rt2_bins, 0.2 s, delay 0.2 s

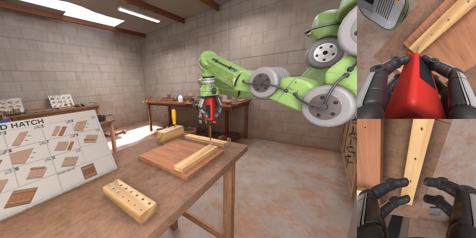R 599 -245 108, 0 0 -100, 0 -100 0, 24, tips 18 -20 130, 18 20 131, -18 20 131, -18 -20 131. L 520 -68 204, -2 -2 -100, 85 52 -3, 18, tips 20 16 144, 18 -18 145, -18 -17 145, -18 18 145. Base. Camera 288 699 364, 46 -86 -21, -89 -46 -6

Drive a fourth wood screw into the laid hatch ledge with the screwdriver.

0 128 128 128 128 128 128 206 128 128 128 128 128 128 128 128 128 128 128 128 129 128 120 128 128 128 249 128 128 128 128 128 128 128 128 128 128 128 128 128 128 128
